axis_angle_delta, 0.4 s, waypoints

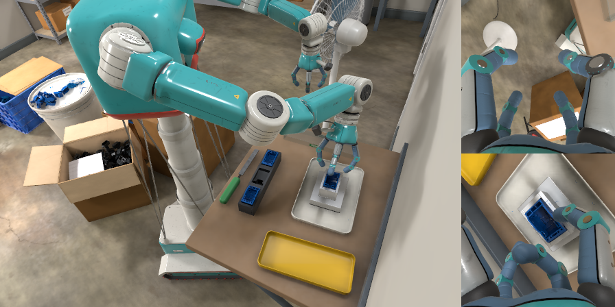R 517 -279 123, -19 -42 -89, 35 81 -46, 71, tips 0 -102 103, 31 0 124, 0 -17 79, -31 0 123. L 502 119 126, 1 -3 -100, -21 -98 2, 64, tips 0 39 123, 39 0 123, 0 -39 123, -39 0 123. Base. Camera 309 -866 813, -9 69 -72, 99 3 -10

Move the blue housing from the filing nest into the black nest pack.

right position: -0.2 -0.5 -1.4; gripper: 7.2; thumb: 0.0 -0.1 -0.1; index: 0.1 0.0 0.0; middle: 0.0 0.0 0.1; ring: -0.1 0.0 0.1
left position: 0.1 -0.2 0.0; gripper: 6.4; index: 0.0 0.0 0.0; middle: 0.0 0.0 0.0; ring: -0.1 0.0 0.0
base: -0.2 0.0 0.2
